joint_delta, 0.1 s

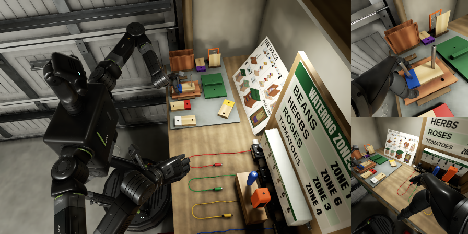R joints 96 72 -66 124 -73 65 -137, 367 -165 257, -19 46 -87, 92 39 0, 96, tips 15 -12 123, 21 106 124, 4 106 125, -13 107 122, -28 104 102. L joints 112 72 -125 137 54 -105 166, 348 393 50, 32 4 -95, 11 -99 -1, 70, tips 15 -4 125, 23 -89 126, 6 -89 126, -10 -40 62, -22 -40 56. Torso joints 287. Base. Camera 486 -492 1015, -12 57 -81, 99 7 -9

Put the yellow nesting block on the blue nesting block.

Rt500500500 L500500500500500500500499t500499500i500500500m500500500r500500503l501500504 B500500500
